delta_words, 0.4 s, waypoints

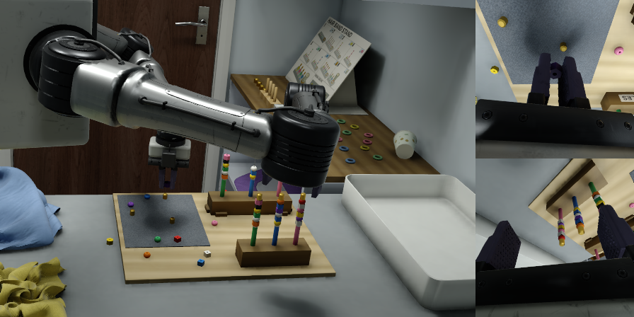R 176 584 1273, 1 100 0, -93 0 37, 94. L -90 717 1497, 0 100 0, 100 0 4, 14. Base. Camera 831, 4 39 92, 99 -11 0

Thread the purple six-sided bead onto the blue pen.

R right 0 L right 77 up 64 away 35 ccw 5 close 6 B500500500
